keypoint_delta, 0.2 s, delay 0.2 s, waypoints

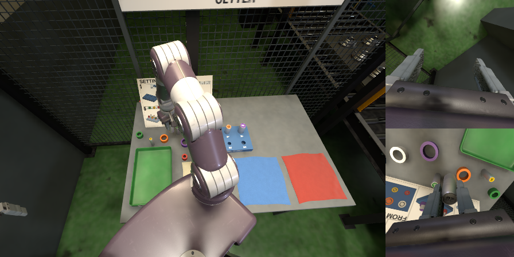R -115 740 494, -1 100 0, -84 0 -54, 28. L -619 644 40, 0 100 0, -73 0 -68, 94. Base. Head -43 57. Camera 906, 0 84 54, 100 0 0

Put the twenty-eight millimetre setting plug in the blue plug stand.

R589502515479501481522501518 L500500500500500500500500500 B500500501 E500500
